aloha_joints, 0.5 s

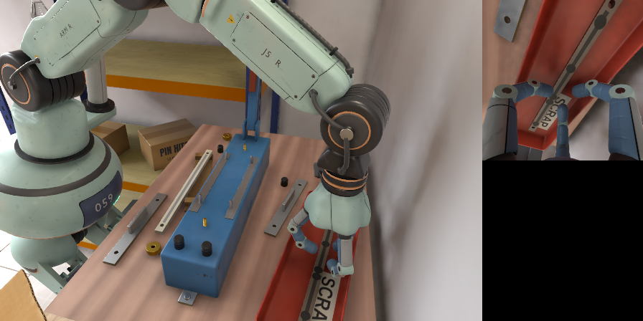R joints 9 41 71 2 57 -5, 585 -94 27, 1 0 -100, 100 -8 1, 32, tips 0 -24 132, 21 13 132, -20 12 132. Torso joints 208. Base. Camera 570 -490 453, -28 79 -54, 94 33 1
[0.153, 0.723, 1.247, 0.032, 0.990, -0.084, 0.22, 0.000, -0.024, 0.132, 0.021, 0.013, 0.132, -0.020, 0.012, 0.132, 0.208, 0.000, 0.000, 0.000]

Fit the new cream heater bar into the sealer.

[0.097, 0.407, 1.627, -0.087, 0.877, 0.007, 0.23, 0.000, -0.024, 0.132, 0.021, 0.013, 0.132, -0.021, 0.013, 0.132, 0.208, 0.000, 0.000, 0.000]
